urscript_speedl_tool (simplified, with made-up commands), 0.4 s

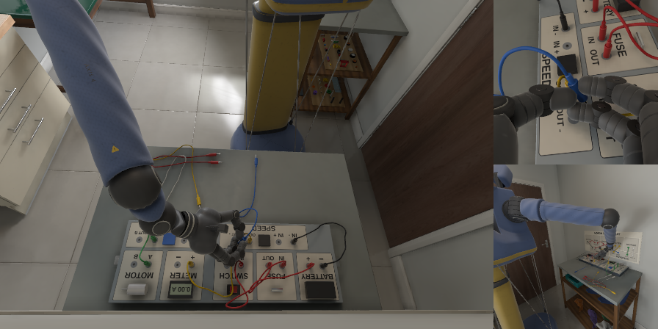R 39 705 175, 71 70 0, -14 15 -98, 0, tips 0 -10 159, 15 11 161, -15 1 158. Base. Camera 793, 7 86 51, 100 -8 0

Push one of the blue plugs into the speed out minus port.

speedl(in_tool([-0.062, -0.041, 0.038, 0.00, 0.00, 0.00]), a=5)
rq_move(255)
set_thumb([0.000, 0.000, 0.000])
set_index([0.000, 0.000, 0.000])
set_middle([0.000, 0.000, 0.000])
set_base([0.000, 0.000, 0.000])
